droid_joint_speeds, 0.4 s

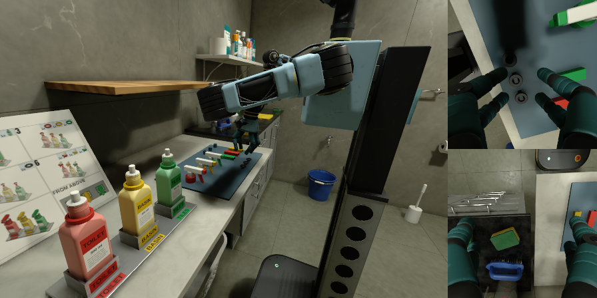R joints 154 90 -138 128 -80 103 129, 348 -348 255, 0 0 -100, 0 100 0, 112, tips 19 -66 131, 19 66 131, -19 66 131, -19 -66 131. L joints 71 18 -92 116 -115 97 84, 336 8 84, 11 9 -99, 97 -23 8, 35, tips 19 26 131, 19 -26 131, -19 -26 131, -19 25 131. Torso joints 768. Base. Camera 70 795 376, 39 -86 -34, -90 -43 4

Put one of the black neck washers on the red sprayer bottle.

[0.00, 0.00, 0.00, 0.00, 0.00, 0.00, 0.01, 0.00, 0.000, 0.000, 0.000, 0.000, 0.000, 0.000, 0.000, 0.000, 0.000, 0.000, 0.000, 0.000, -0.21, -0.37, 0.05, -0.49, -0.01, -0.15, 0.34, 0.69, 0.000, 0.000, 0.000, 0.000, 0.000, 0.000, 0.000, 0.000, 0.000, 0.000, 0.000, 0.000, 0.000, 0.000, 0.000, 0.000]
